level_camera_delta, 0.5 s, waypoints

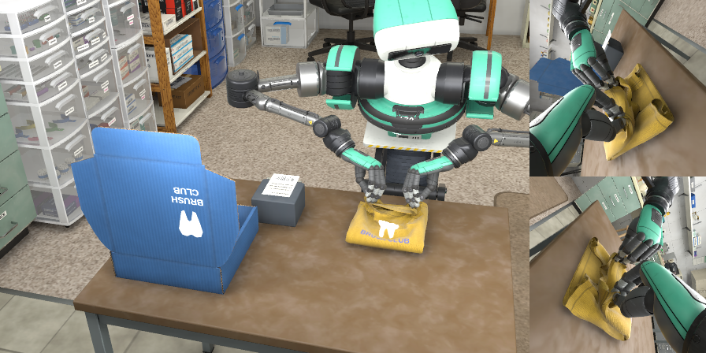R 233 866 1400, 1 89 -45, 92 -19 -35, 0, tips 14 50 120, 20 58 126, 4 56 125, -13 51 122, -28 52 109. L 347 867 1367, -26 89 -38, 96 18 -23, 0, tips 18 -45 122, 22 -56 127, 7 -54 126, -13 -47 121, -27 -49 109. Base. Camera 926, -3 49 87, 100 5 0

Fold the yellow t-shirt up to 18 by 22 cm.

R498506502479492509500t506526484i500478490m501489495r500501500l500501500 L502506500479508504500t502469482i496527488m498513493r500499501l499499501 B499500500
